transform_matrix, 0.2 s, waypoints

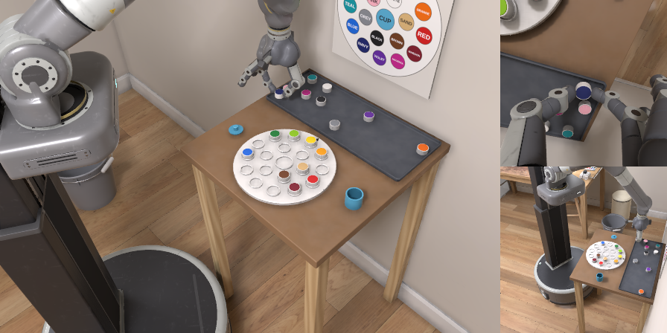R 567 281 854, -1 2 -100, -70 71 2, 23, tips 0 -24 175, 30 108 169, 0 22 177, -30 107 170. Base. Camera 312 -786 1687, 10 69 -72, 98 -21 -7
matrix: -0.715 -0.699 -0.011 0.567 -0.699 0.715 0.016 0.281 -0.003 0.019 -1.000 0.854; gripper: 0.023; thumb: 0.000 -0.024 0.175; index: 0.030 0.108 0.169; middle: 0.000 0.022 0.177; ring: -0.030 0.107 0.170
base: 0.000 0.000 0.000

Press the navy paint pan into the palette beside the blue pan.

matrix: -0.715 -0.699 -0.013 0.548 -0.699 0.715 0.016 0.250 -0.002 0.021 -1.000 0.860; gripper: 0.008; thumb: 0.000 -0.016 0.173; index: 0.030 0.100 0.174; middle: 0.000 0.010 0.173; ring: -0.030 0.099 0.175
